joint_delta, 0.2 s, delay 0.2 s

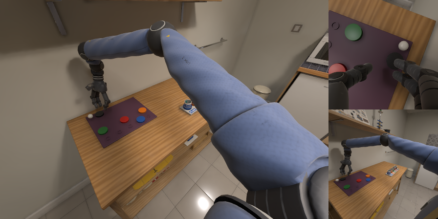R joints 104 5 -116 60 -70 38 112, 921 75 95, -16 20 -97, 82 58 -2, 47, tips 0 -36 176, 15 34 178, -15 34 178. Torso joints 622. Base. Head -24 40. Camera 136 -37 627, 70 -31 -64, -41 -91 0

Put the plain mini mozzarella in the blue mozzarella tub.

R457468571468514429678501t500500500i500500500m500500500 B500500500
